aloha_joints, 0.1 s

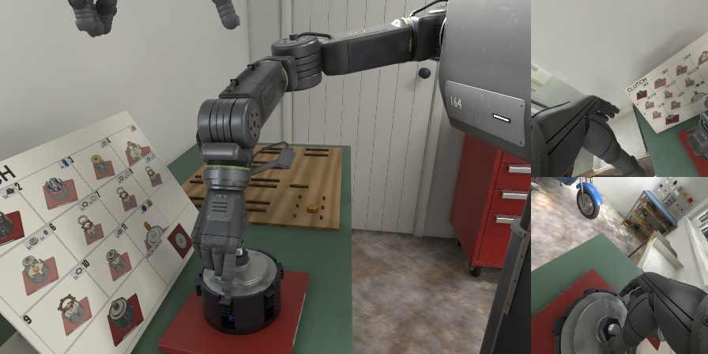R joints 82 5 -97 74 87 -55 -6, 507 113 101, -5 -20 -98, 26 95 -20, 47, tips 3 -2 103, 12 77 105, 5 36 62, -8 34 56, -18 32 50. L joints 145 48 -124 102 98 -67 49, 539 223 420, 0 0 -100, -100 0 0, 81, tips 13 10 103, 18 -89 104, 3 -90 105, -11 -90 102, -24 -88 86. Torso joints 792. Base. Camera 477 527 410, -4 -92 -38, -100 5 -3
[2.526, 0.833, -2.169, 1.782, 1.707, -1.174, 0.860, 1.00, 0.013, 0.010, 0.103, 0.018, -0.089, 0.104, 0.003, -0.090, 0.105, -0.011, -0.090, 0.102, -0.024, -0.088, 0.086, 1.436, 0.084, -1.698, 1.291, 1.519, -0.962, -0.099, 0.58, 0.003, -0.002, 0.103, 0.012, 0.077, 0.105, 0.005, 0.036, 0.062, -0.008, 0.034, 0.056, -0.018, 0.032, 0.050, 0.792, 0.000, 0.000, 0.000]

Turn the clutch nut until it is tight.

[2.524, 0.835, -2.170, 1.779, 1.707, -1.173, 0.856, 1.00, 0.013, 0.010, 0.103, 0.018, -0.089, 0.104, 0.003, -0.090, 0.105, -0.011, -0.090, 0.102, -0.024, -0.088, 0.086, 1.430, 0.018, -1.694, 1.233, 1.516, -0.969, -0.088, 0.59, 0.013, -0.003, 0.104, 0.012, 0.078, 0.105, 0.005, 0.036, 0.062, -0.008, 0.034, 0.056, -0.017, 0.032, 0.050, 0.792, 0.000, 0.000, 0.001]
